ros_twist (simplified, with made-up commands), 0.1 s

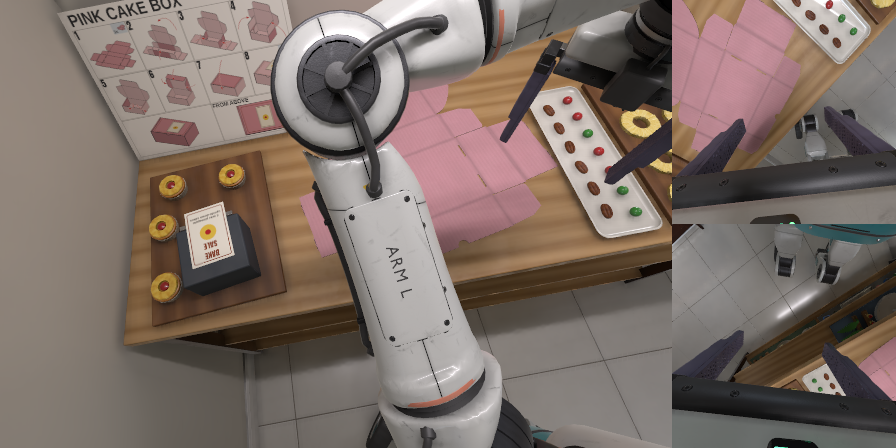R 357 -105 248, 0 0 -100, 0 100 0, 128. L 434 263 240, 0 0 -100, 0 -100 0, 128. Base. Camera 64 352 627, 30 27 -91, 53 -84 -8

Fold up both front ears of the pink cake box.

right_twist: {linear: {x: 0.002, y: 0.007, z: 0.000}, angular: {x: 0.00, y: 0.00, z: 0.00}}
right_gripper: {position: 0.128}
left_twist: {linear: {x: 0.000, y: 0.000, z: 0.000}, angular: {x: 0.00, y: 0.00, z: 0.00}}
left_gripper: {position: 0.128}
cmd_vel: {linear: {x: 0.053, y: 0.003}, angular: {z: 0.48}}
